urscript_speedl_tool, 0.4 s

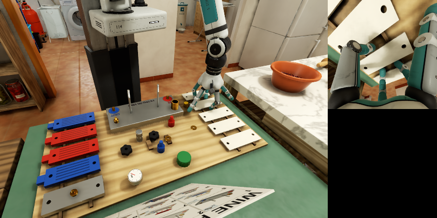R 206 452 616, 0 100 0, -40 0 92, 64, tips 0 -40 147, 111 -36 131, 24 33 147, -23 33 146, -113 -37 129. Base. Camera 481, 2 63 78, 100 -3 0

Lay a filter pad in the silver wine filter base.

speedl(in_tool([0.000, 0.001, 0.003, 0.00, 0.00, 0.00]), a=5)
rq_move(165)
set_thumb([0.000, 0.010, -0.002])
set_index([0.000, 0.000, 0.000])
set_middle([-0.007, -0.011, -0.002])
set_ring([0.007, -0.012, -0.002])
set_little([0.000, 0.000, 0.000])
set_base([0.000, 0.000, 0.000])
